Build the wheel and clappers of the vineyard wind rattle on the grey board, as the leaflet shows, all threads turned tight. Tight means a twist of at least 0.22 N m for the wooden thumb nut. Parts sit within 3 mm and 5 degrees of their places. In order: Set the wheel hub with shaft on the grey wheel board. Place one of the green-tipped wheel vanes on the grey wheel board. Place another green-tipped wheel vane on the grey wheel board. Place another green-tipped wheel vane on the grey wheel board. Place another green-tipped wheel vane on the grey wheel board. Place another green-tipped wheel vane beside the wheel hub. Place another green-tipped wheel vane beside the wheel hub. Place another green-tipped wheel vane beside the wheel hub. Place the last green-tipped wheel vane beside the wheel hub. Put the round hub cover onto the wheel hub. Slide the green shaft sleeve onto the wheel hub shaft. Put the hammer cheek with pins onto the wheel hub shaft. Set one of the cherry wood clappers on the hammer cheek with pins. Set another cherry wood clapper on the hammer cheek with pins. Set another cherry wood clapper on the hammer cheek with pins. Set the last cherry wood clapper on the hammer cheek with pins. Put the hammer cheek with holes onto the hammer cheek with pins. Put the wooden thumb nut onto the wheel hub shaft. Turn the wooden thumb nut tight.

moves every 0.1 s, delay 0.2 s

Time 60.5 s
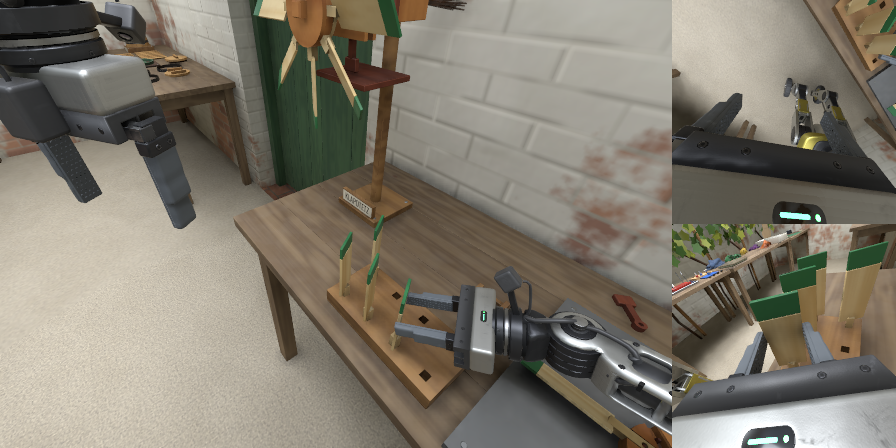C539 R524598325411525539540500592050e610565244 L450539314500600500594500466110e388490278

R500500500500500500490
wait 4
R500489500
R500479500
R501475500e509481503
R502475499500499500500
R504479495498495498500
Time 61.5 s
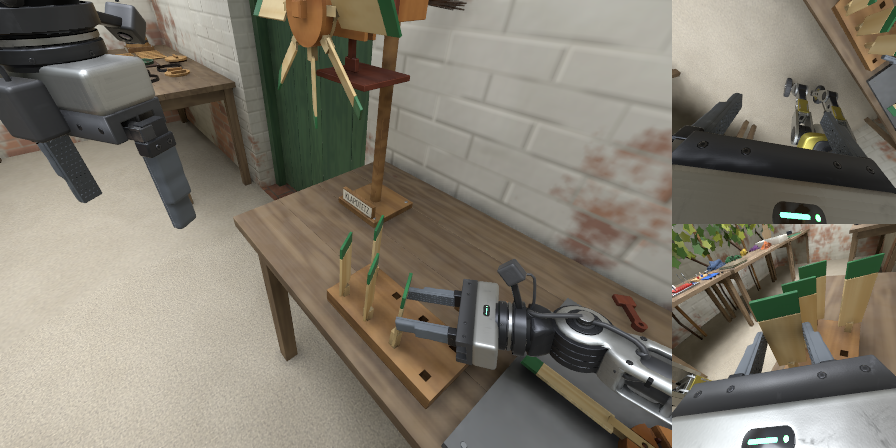C539 R524595325411525539540500592050e611563245 L450539314500600500594500466110e388490278

R508486489497491495500
R512495483494486491500
R515502478491482487500
R520509475489479483500
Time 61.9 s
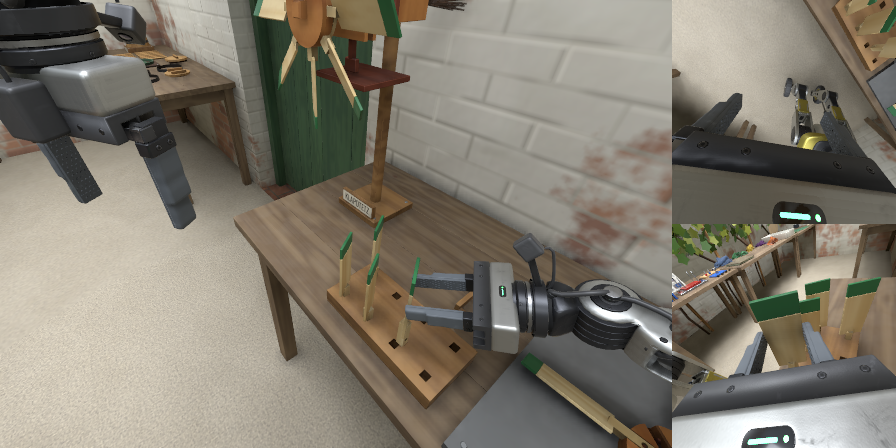C539 R526585323410528534535500594050e615554246 L450540314500600500594500466110e388490278

R524514472488478479500
R527518470487480475500
R529520470486482472500
R532522472487485471500e494475516
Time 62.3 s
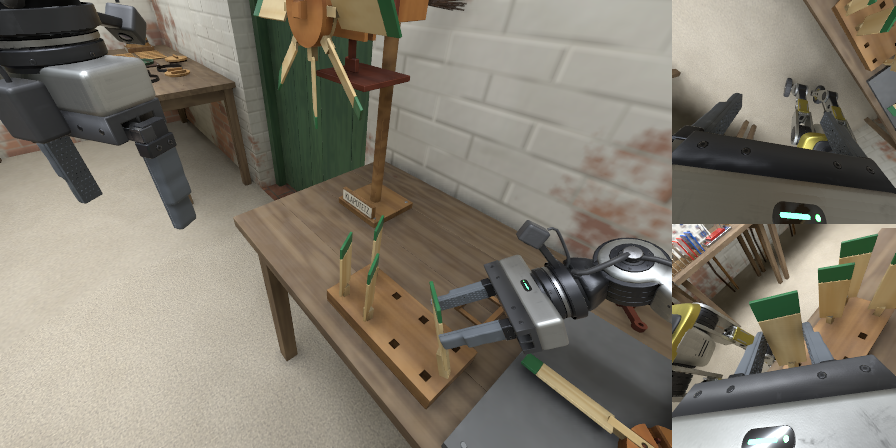C539 R535588311416554498505511599050e616543251 L450540314500600500594500466110e388490278

R535523473488487470500
R538523474489489469500
R539523475491491468500
R540523476492493469500
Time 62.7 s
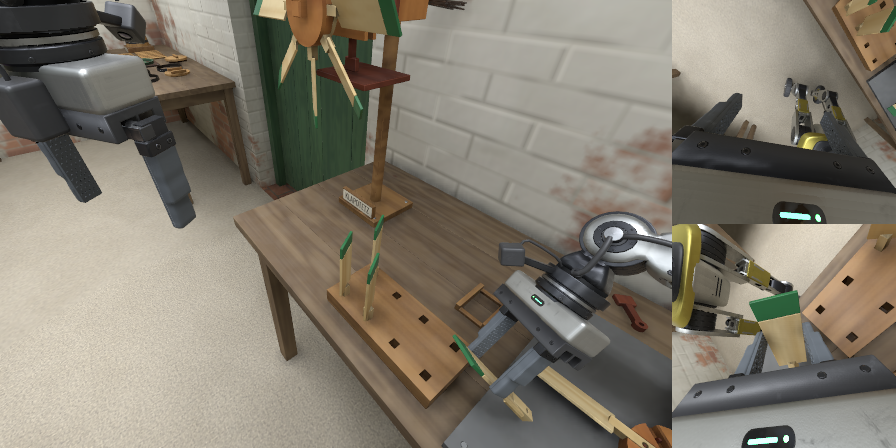C539 R549597298450580468492532594050e614532257 L450539314500600500594500466110e388490278

R539522478494495471500
R533521482496496475500e493495509
R526520486497498481500e493498509
R517515491498499488500
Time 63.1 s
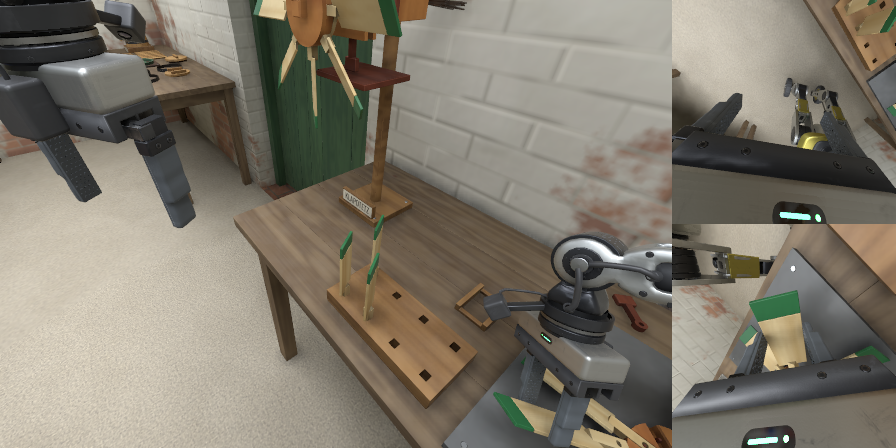C539 R565606289489589455499545589050e611528262 L450539314500600500594500466110e388490278

R508511495499499494500
R503507498
R501504499500500499500
hold
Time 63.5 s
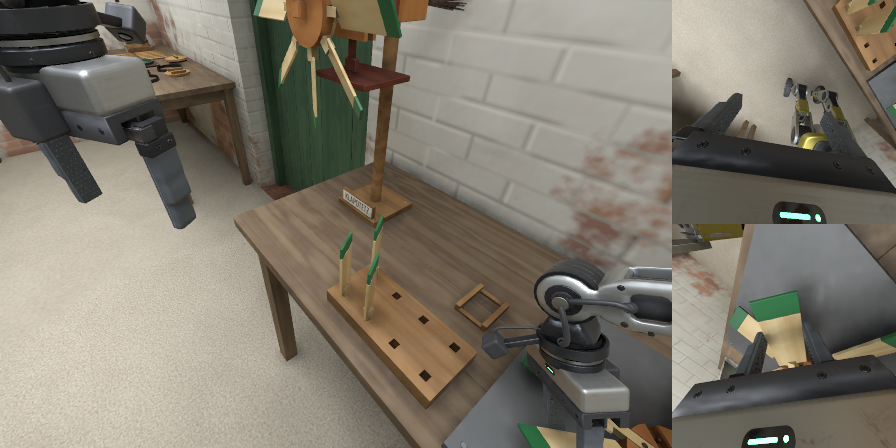C539 R575614283513586451509548587050e609529265 L450540314500600500594500466110e388490278

hold
R500500500
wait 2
R500504501501500500500
R500509501502500500500
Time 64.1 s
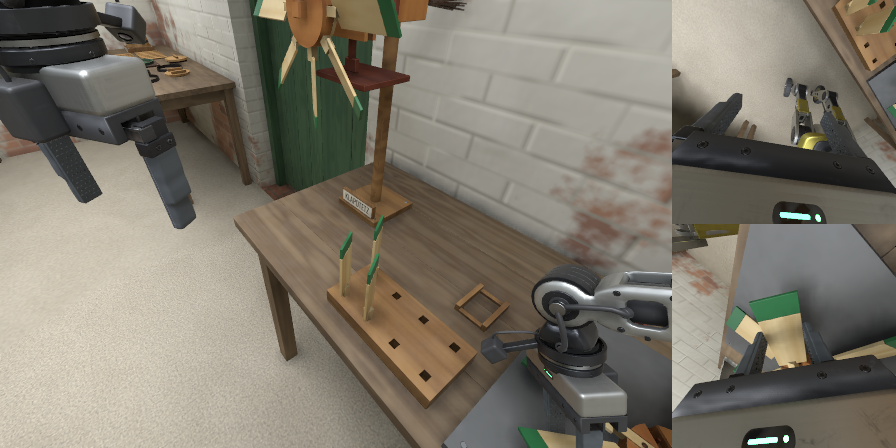C539 R575615283514586451509548587050e608529265 L450540314500600500594500466110e388490278

R500510501
R500508501
R500507500
R500507500
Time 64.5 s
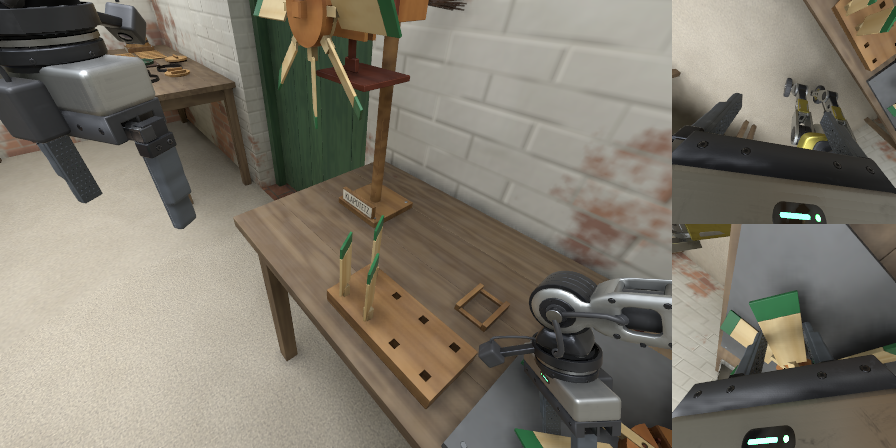C539 R575619283514587453509546588050e608531265 L450540314500600500594500466110e388490278

R500506501
hold
hold
hold
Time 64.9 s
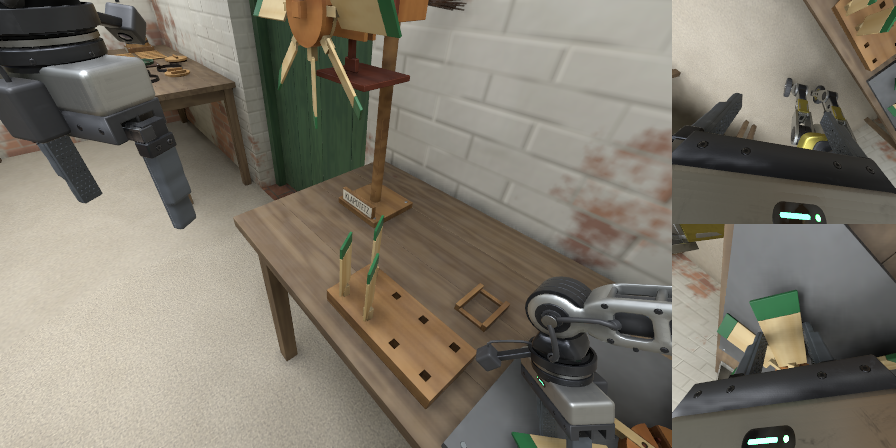C539 R575621283514587452510547588050e608532266 L450540314500600500594500466110e388490278

hold
R500499500500499501510
R500498500500499501508
hold
R500498501
R498491505
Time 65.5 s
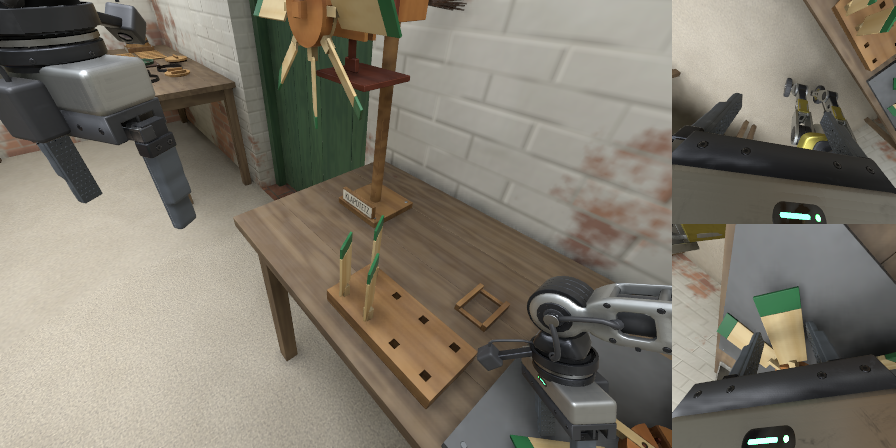C539 R575621283513587453509547588059e608532265 L450540314500600500594500466110e388490278

R497484509
R496483512501500501500
R495487514501500503500
R491491519502501509500
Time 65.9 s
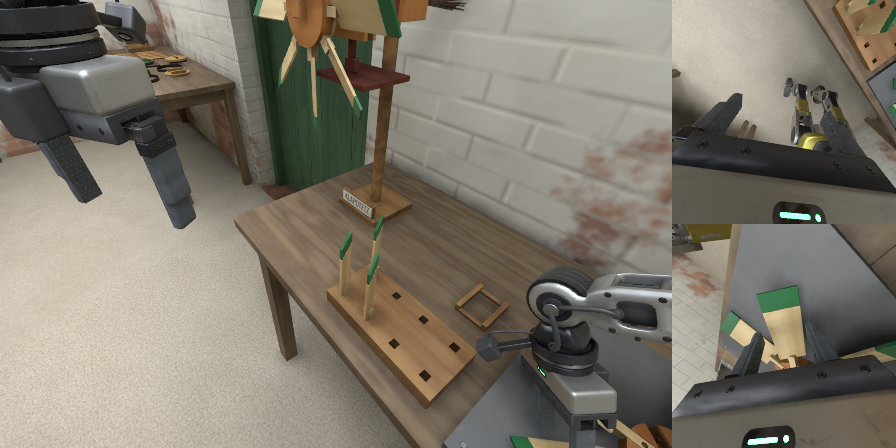C539 R575617286514587453508546588058e608530266 L450540314500600500594500466110e388490278

R486495524503502515506
R481496530505502521500
R476496535508503526500
R473495539509505528500
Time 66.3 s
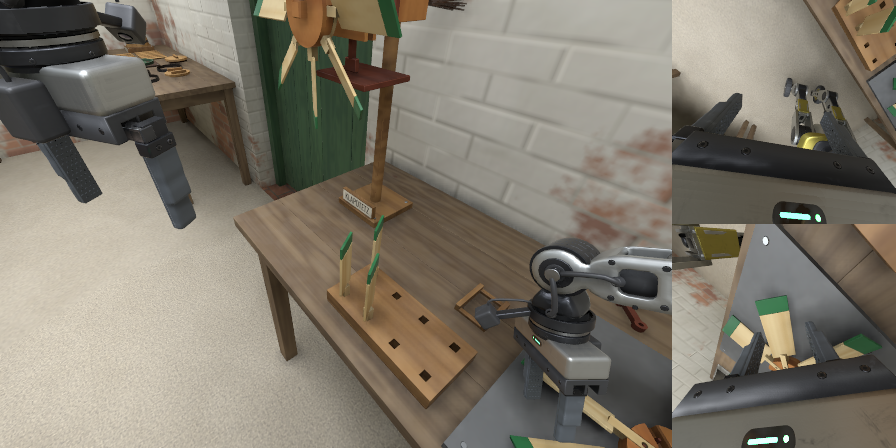C539 R570613294501590456504544590063e607530266 L450540314500600500594500466110e388490278

R472495541510505529500
R471494542511507529500
R472493542512509528500
R472493542512511527500
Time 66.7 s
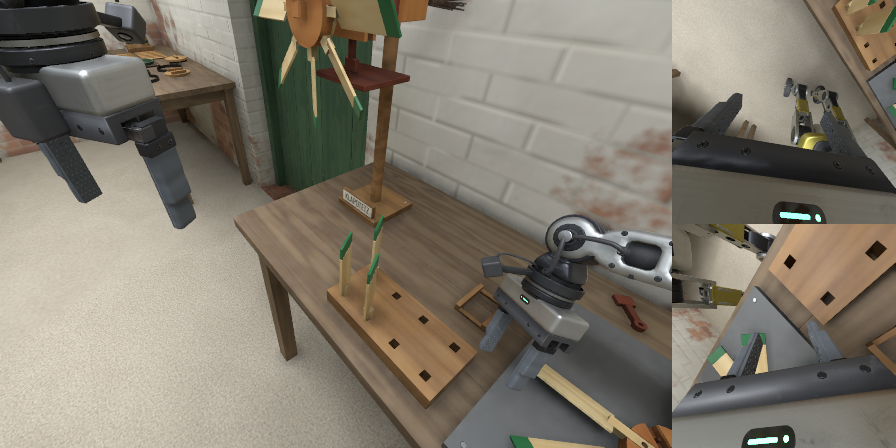C539 R559610311461587469493531595064e607538266 L450540314500600500594500466110e388490278

R472493543512513526500
R473493544512514524500
R473492545511516523500
R474492545510518521500e481523506
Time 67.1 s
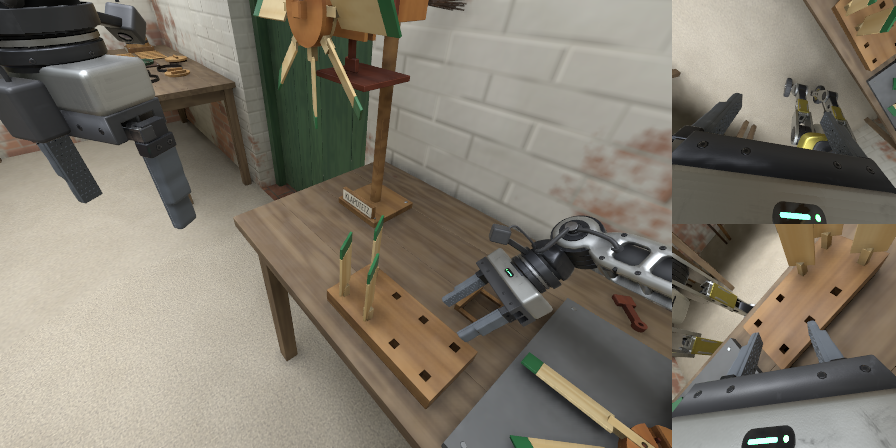C539 R547607330426566492500512599064e603549267 L450540314500600500594500466110e388490278

R475494543508518519500
R478495538506516515500
R481497531504514511500
R485498522503510507500
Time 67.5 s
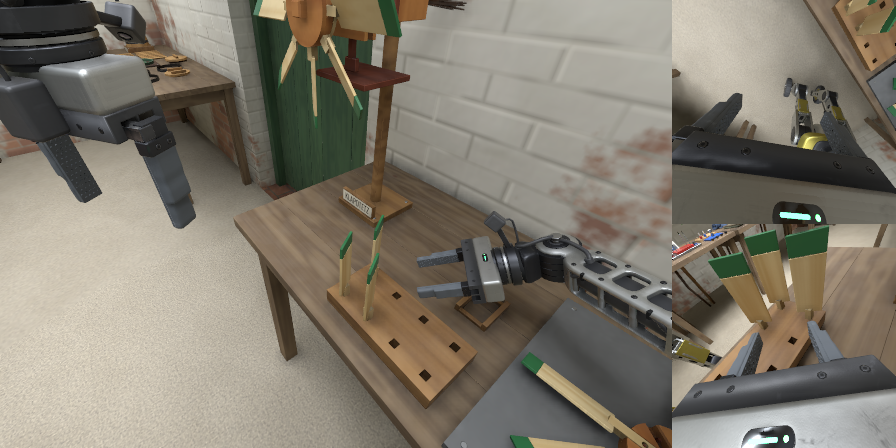C539 R536603350410538522523500597064e593560270 L450539314500600500594500466110e388490278

R489500513502506504500
R493500506
hold
hold
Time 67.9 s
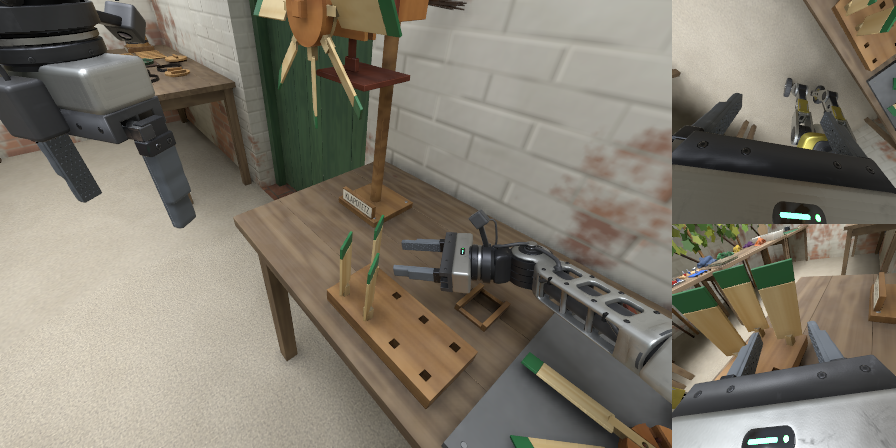C539 R530602360411526537538499592064e586565272 L450539314500600500594500466110e388490278

hold
hold
R493503503
R486505506499500501500
R482505507
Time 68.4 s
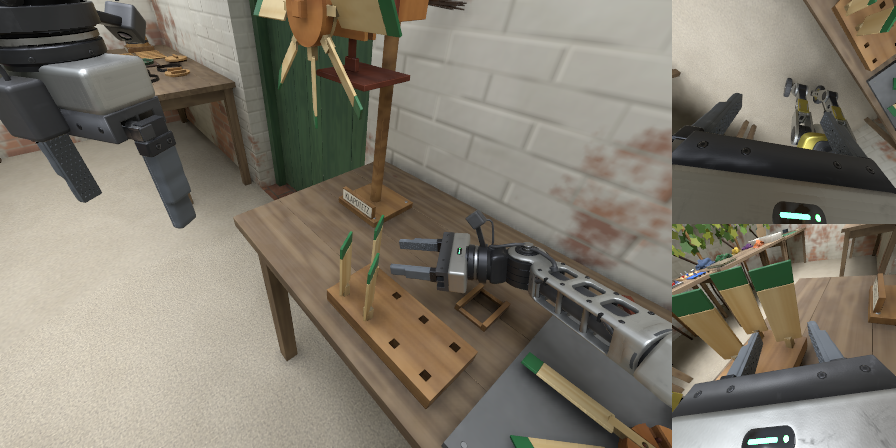C539 R529603361411526538539499592064e586565272 L450539314500600500594500466110e388490278

R483505507
R486505506
R490503505
R495501503
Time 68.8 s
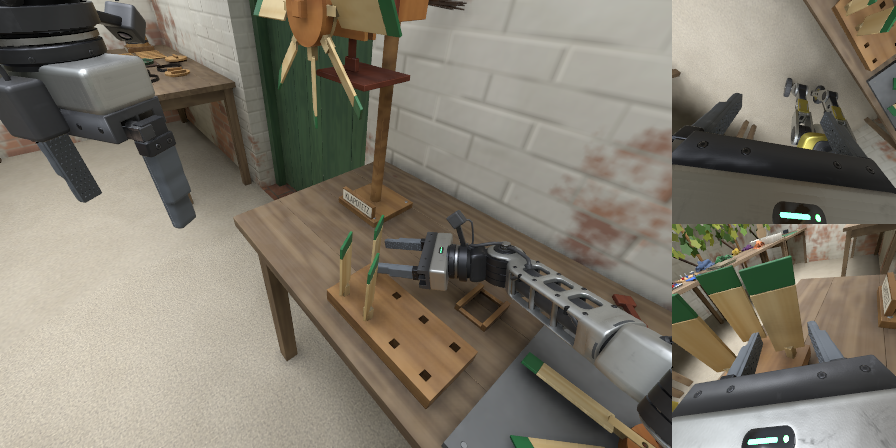C539 R521605364411525537539500592064e578566276 L450539314500600500594500466110e388490278

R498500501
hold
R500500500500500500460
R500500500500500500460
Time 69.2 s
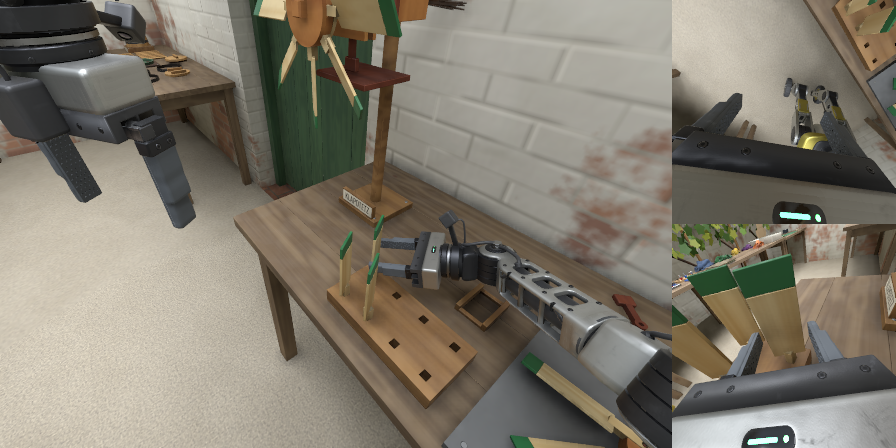C539 R519606365411525537539500592064e574566277 L450539314500600500594500466110e388490278

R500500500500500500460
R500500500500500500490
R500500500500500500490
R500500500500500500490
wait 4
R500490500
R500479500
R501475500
